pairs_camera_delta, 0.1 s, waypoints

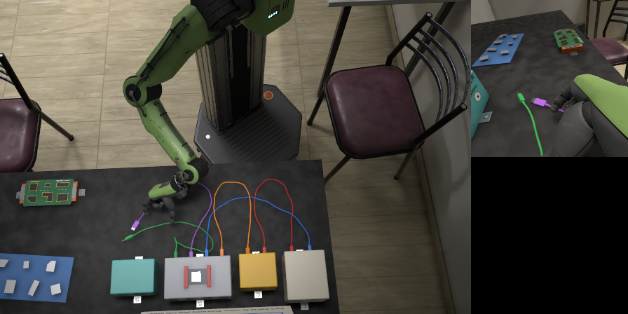R -246 191 1469, -10 86 49, -94 -25 23, 51, tips 15 2 125, 15 92 125, 6 44 74, -10 40 66. Base. Camera 1471, -2 -37 -93

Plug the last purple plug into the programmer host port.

position x=-9 y=+2 z=-1 grip=-9 thumb thumb_x=+1 thumb_y=+5 thumb_z=-5 index index_x=+1 index_y=-11 index_z=-13 middle middle_x=+0 middle_y=+0 middle_z=+0 ring ring_x=+0 ring_y=+0 ring_z=+0 | base forward=+0 left=+0 turn_left=-0.1
